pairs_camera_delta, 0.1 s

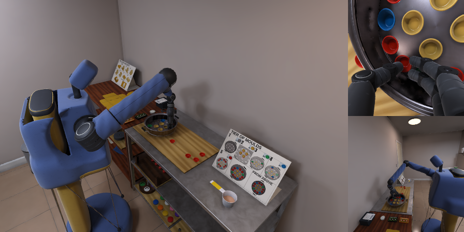R -32 97 1829, -3 98 21, 1 -21 98, 10, tips 0 -17 176, 15 16 178, -15 15 178. Base. Camera 1093, 2 -85 -52

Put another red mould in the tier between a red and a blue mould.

position x=+1 y=-16 z=-10 rotation rx=+0.0 ry=-0.2 rz=-0.1 grip=+1 thumb thumb_x=+0 thumb_y=+0 thumb_z=+0 index index_x=+0 index_y=+0 index_z=+0 middle middle_x=+0 middle_y=+0 middle_z=+0 | base forward=+0 left=+0 turn_left=+0.0
